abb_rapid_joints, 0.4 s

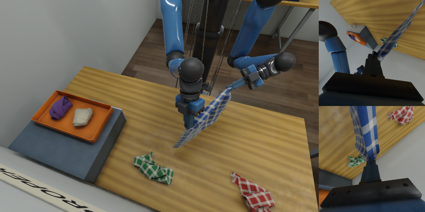R joints -26 40 93 0 -110 51, 626 53 327, 36 17 -92, 37 88 31, 2. L joints 33 -8 144 69 -109 -17, 386 178 321, 49 -74 -47, 58 68 -46, 2. Torso joints 728. Base. Camera 909 60 885, -49 -22 -84, -35 94 -4
T_ROB_R: MoveAbsJ [-26.3,40.3,93.3,-0.2,-109.9,51.5], vmax, fine, tool0;
T_ROB_R: g_MoveTo 1.9;
T_ROB_L: MoveAbsJ [32.5,-8.3,143.5,68.8,-109.0,-17.0], vmax, fine, tool0;
T_ROB_L: g_MoveTo 1.8;
Set_torso [727.8];
Set_base [0.0,0.0,0.0];

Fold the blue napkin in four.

T_ROB_R: MoveAbsJ [-26.2,40.6,93.0,-0.2,-110.0,51.5], vmax, fine, tool0;
T_ROB_R: g_MoveTo 2.9;
T_ROB_L: MoveAbsJ [32.6,-8.4,143.5,68.8,-108.9,-17.0], vmax, fine, tool0;
T_ROB_L: g_MoveTo 2.9;
Set_base [0.0,-0.1,0.0];
